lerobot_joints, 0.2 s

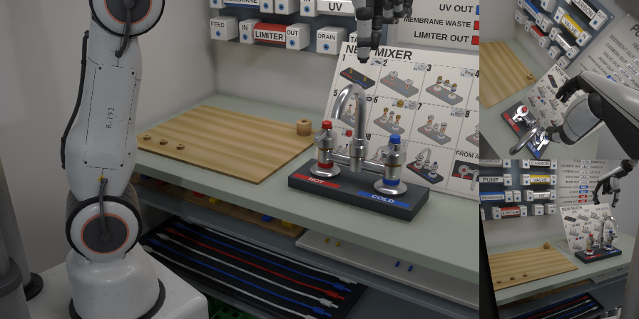R joints 27 7 73 2 97 -86, 587 -126 325, -1 1 -100, 86 51 -1, 80, tips 21 16 176, 34 117 178, 9 117 178, -14 57 94, -31 56 84. Torso joints 387. Base. Camera -274 -738 587, 59 68 -43, 74 -67 -4
{"j1.pos": 26.7, "j2.pos": 6.7, "j3.pos": 72.8, "j4.pos": 1.6, "j5.pos": 96.9, "j6.pos": -86.4, "grip.pos": 58, "thumb_x.pos": 20.9, "thumb_y.pos": 15.9, "thumb_z.pos": 176.4, "index_x.pos": 33.6, "index_y.pos": 116.8, "index_z.pos": 178.0, "middle_x.pos": 9.3, "middle_y.pos": 116.8, "middle_z.pos": 177.8, "ring_x.pos": -14.0, "ring_y.pos": 56.9, "ring_z.pos": 93.5, "little_x.pos": -30.6, "little_y.pos": 55.7, "little_z.pos": 84.3, "t1.pos": 386.9, "forward.pos": 0.0, "left.pos": 0.0, "turn_left.pos": 0.0}

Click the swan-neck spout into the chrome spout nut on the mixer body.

{"j1.pos": 25.8, "j2.pos": 3.9, "j3.pos": 75.4, "j4.pos": 1.3, "j5.pos": 91.4, "j6.pos": -77.6, "grip.pos": 59, "thumb_x.pos": 21.0, "thumb_y.pos": 16.1, "thumb_z.pos": 176.4, "index_x.pos": 33.6, "index_y.pos": 117.0, "index_z.pos": 178.0, "middle_x.pos": 9.3, "middle_y.pos": 116.8, "middle_z.pos": 177.8, "ring_x.pos": -14.0, "ring_y.pos": 56.8, "ring_z.pos": 93.5, "little_x.pos": -30.5, "little_y.pos": 55.8, "little_z.pos": 83.6, "t1.pos": 386.8, "forward.pos": 0.0, "left.pos": 0.0, "turn_left.pos": 0.0}
